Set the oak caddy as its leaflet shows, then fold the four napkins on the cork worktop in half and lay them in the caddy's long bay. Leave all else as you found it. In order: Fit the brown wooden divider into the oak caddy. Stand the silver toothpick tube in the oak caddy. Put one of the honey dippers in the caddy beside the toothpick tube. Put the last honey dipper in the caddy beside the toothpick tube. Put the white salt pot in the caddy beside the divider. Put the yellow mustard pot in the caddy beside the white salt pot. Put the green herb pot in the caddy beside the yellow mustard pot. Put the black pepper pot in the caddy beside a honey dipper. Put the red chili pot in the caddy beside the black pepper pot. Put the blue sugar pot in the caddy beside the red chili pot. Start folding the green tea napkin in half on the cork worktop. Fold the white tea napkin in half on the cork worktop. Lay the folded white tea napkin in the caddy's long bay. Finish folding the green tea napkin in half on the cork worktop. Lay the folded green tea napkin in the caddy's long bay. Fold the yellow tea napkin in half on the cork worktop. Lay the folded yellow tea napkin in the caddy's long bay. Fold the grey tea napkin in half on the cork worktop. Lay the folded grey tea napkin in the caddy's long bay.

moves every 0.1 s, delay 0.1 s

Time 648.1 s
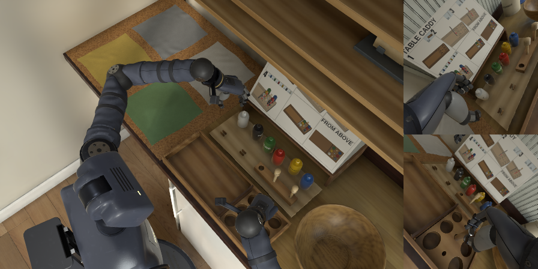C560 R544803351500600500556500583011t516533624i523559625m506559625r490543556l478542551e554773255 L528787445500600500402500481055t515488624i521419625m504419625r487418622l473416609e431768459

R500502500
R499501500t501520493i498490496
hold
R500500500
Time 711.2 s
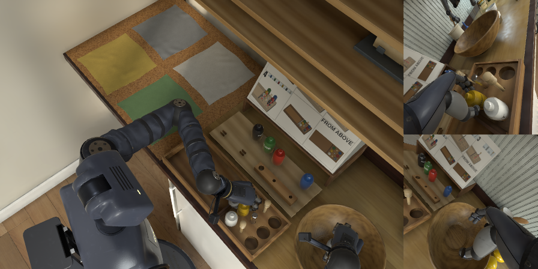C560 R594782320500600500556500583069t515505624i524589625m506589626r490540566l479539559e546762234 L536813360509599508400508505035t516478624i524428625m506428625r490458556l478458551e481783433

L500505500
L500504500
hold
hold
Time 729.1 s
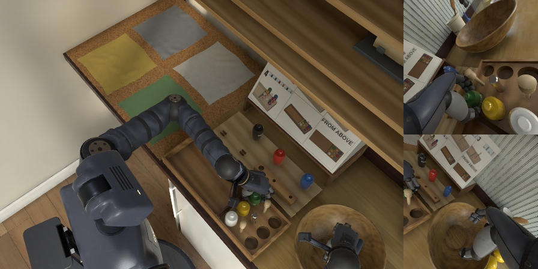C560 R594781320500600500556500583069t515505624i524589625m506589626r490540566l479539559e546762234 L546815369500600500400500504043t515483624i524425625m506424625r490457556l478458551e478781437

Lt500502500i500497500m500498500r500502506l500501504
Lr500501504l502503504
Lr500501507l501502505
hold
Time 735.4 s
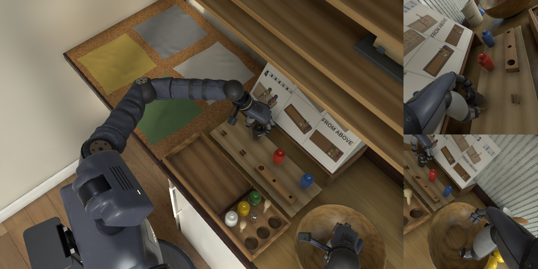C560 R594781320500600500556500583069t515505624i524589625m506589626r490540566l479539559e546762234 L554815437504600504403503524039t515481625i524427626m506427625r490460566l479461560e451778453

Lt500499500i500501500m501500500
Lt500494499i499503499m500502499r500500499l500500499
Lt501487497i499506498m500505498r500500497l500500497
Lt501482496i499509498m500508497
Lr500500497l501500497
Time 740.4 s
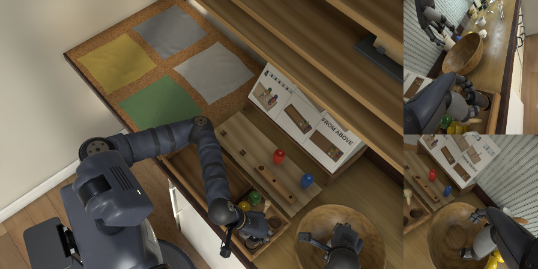C560 R594782320500600500556500583069t515505624i524589625m506589626r490540566l479539559e546762234 L542806333503600504400503509035t515479624i524429625m506429625r489457556l478458551e499775411

hold
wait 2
L499500500
L500501500
L500503500
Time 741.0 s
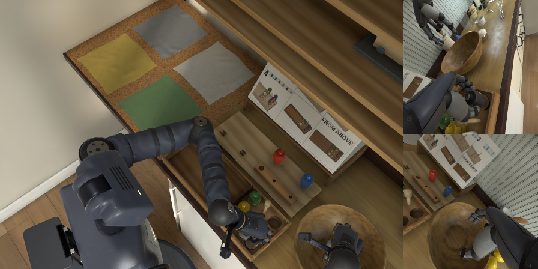C560 R594782320500600500556500583069t515505624i524589625m506589626r490540566l479539559e546762234 L542807333504600504400503509035t515479624i524429625m506429625r489457556l478458551e499775411

L500504500
L499504500
L499504500
L500503500
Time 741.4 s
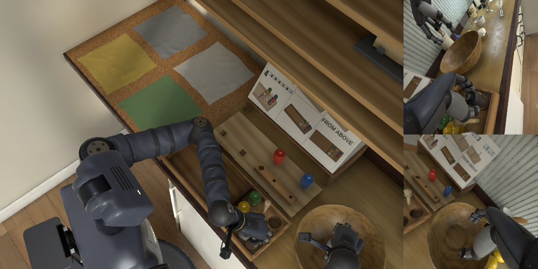C560 R594782320500600500556500583069t515505624i524589625m506589626r490540566l479539559e546762234 L542809333503600504400503509035t515479624i524429625m506429625r489457556l478458551e499776411

L500502501
hold
hold
L500499500
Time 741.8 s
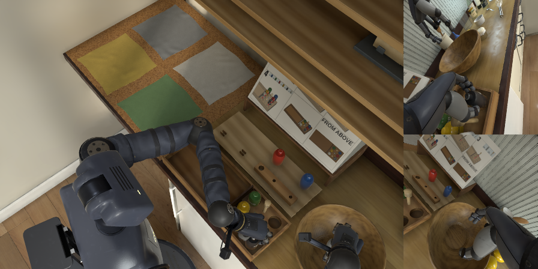C560 R594782320500600500556500583069t515505624i524589625m506589626r490540566l479539559e546762234 L542810333503600504400503509035t515479624i524429625m506429625r489457556l478458551e498777411

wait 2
L500500500
L500501500
L499503500
L499505500
L500506500
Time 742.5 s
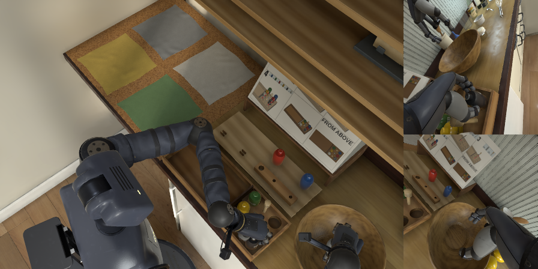C560 R594782320500600500556500583069t515505624i524589625m506589626r490540566l479539559e546762234 L542811333504600504400503509035t515479624i524429625m506429625r489457556l478458551e498778411

L500507500t502483497m499509497
L500507500e499501502
L500506500e499500503
L500503500
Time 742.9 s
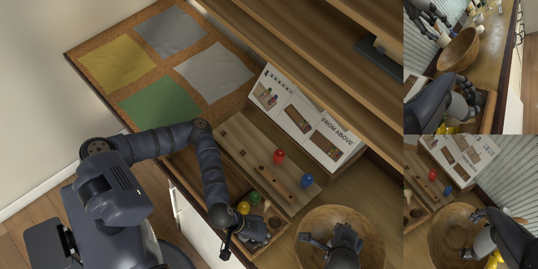C560 R594781320500600500556500583069t515505624i524589625m506589626r490540566l479539559e546762234 L542814333504600504400503509035t516479625i524429625m505429625r489457556l478458551e498778411

L499502500
hold
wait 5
Lt500491499i499504500m500504499
L499501500t501500500i500501500m500501500
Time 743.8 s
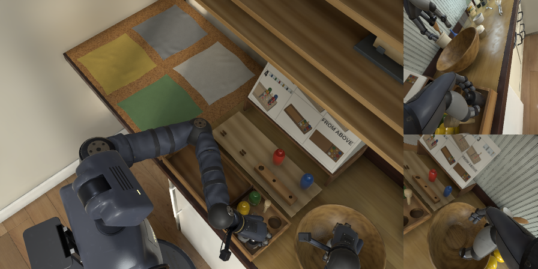C560 R593782320500600500556500583069t515505624i524589625m506589626r490540566l479539559e546762234 L542814333504600504400503509035t516479625i524429625m505429625r489457556l478458551e498778412

Lt500501500i500499500m500499500
Lt500503500i500497500m500497500
Lt500503500i500496500m500496500
Lt500503500
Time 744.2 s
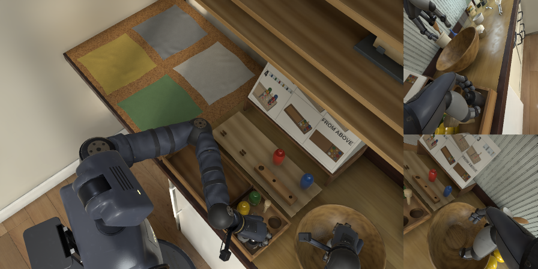C560 R594782320500600500556500583069t515505624i524589625m506589626r490540566l479539559e546762234 L542815333504600504400503509042t516482625i524425626m505425625r489457556l478458551e498778412

Lm500498500r500501502l500501502
Lr500501504l501502503
Lt499502500i500498500m501497500r501503505l501502506
Lr500501506l501501503
Lr500500504
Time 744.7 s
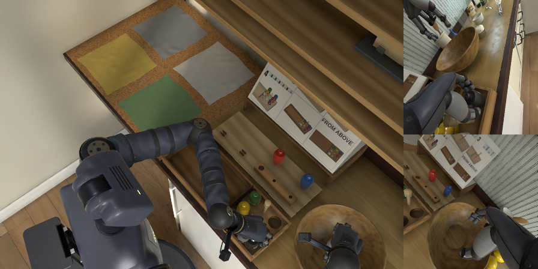C560 R594781320500600500556500583069t515505624i524589625m506589626r490540566l479539559e546762234 L542815333504600504400503509046t515485625i524423626m506423625r490460560l479460555e498778412

Lr500500504l500500502
L500499500r500500502
Lr500500502
L500497500l500500502
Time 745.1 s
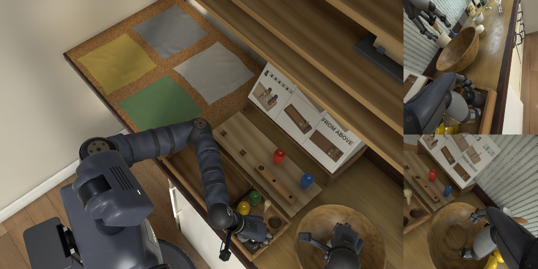C560 R594781320500600500556500583069t515505624i524589625m506589626r490540566l479539559e546762234 L542814333504600504400503509048t515485625i524422626m506422625r490460565l478460558e498778412

L500493500t500499500r500500501
L500489500
L500484500
L499480500
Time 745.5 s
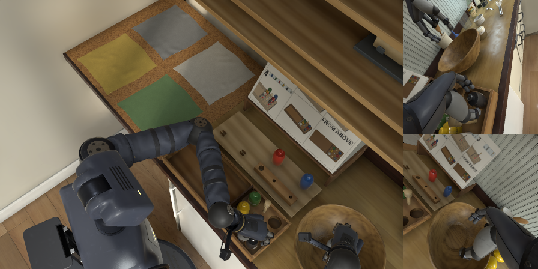C560 R594781320500600500556500583069t515505624i524589625m506589626r490540566l479539559e546762234 L542810333504600504400503509048t515485625i524422626m506422625r490460566l478460559e498776411

L499476500
L500475500
L500475500
L500480500
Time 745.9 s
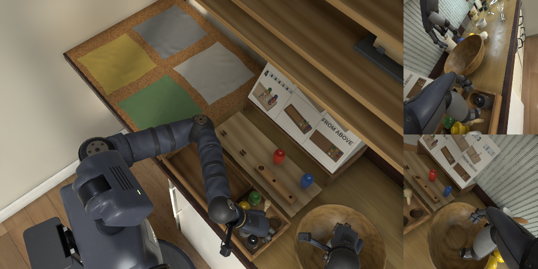C560 R594781320500600500556500583069t515505624i524589625m506589626r490540566l479539559e546762234 L542801333504600504400503509048t515485625i524422626m506422625r490460566l478460559e500772411

L500485500
L500492500
L500497500
hold
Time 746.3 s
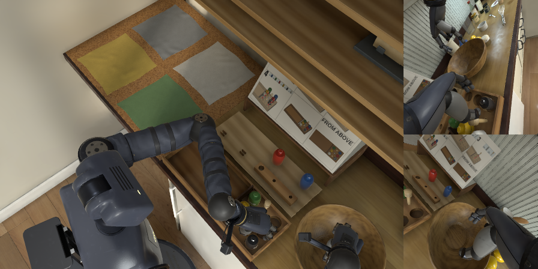C560 R594781320500600500556500583069t515505624i524589625m506589626r490540566l479539559e546762234 L542795333504600504400503509048t515485625i524422626m506422625r490460566l478460559e500769410

hold
L501500505
L503500511t500501500i500499500e496498510
L507500521499500500500e491500519
L510499530i500498500m500499500e487501525
